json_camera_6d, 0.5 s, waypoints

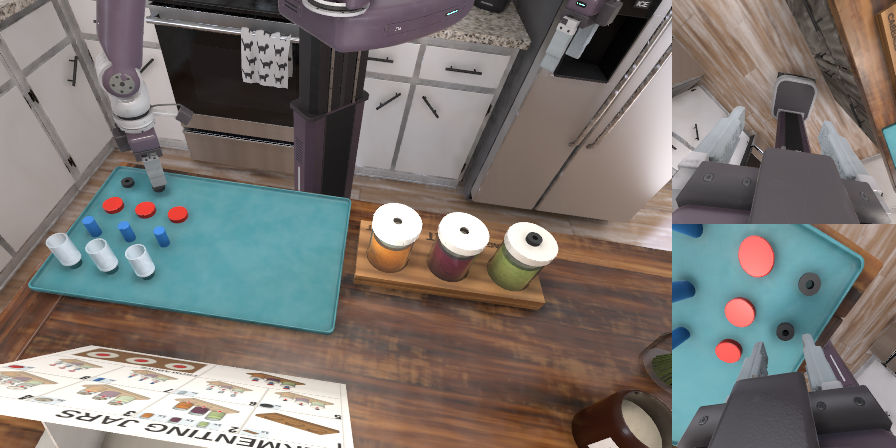R -386 -111 818, -8 64 76, -46 -70 54, 46. L 464 -343 782, -8 64 76, -77 45 -45, 94. Base. Camera 641, 8 -64 -76
{"right": {"position": [-0.386, -0.111, 0.818], "rotation": [-0.882, 0.309, -0.355, -0.464, -0.700, 0.543], "gripper": 0.046}, "left": {"position": [0.464, -0.343, 0.782], "rotation": [0.632, 0.623, -0.461, -0.771, 0.447, -0.453], "gripper": 0.094}, "base": [0.000, 0.000, 0.000]}

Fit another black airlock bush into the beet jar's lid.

{"right": {"position": [-0.394, -0.105, 0.827], "rotation": [-0.889, 0.295, -0.350, -0.449, -0.707, 0.546], "gripper": 0.046}, "left": {"position": [0.464, -0.342, 0.782], "rotation": [0.632, 0.623, -0.461, -0.771, 0.447, -0.454], "gripper": 0.094}, "base": [0.000, 0.000, 0.000]}
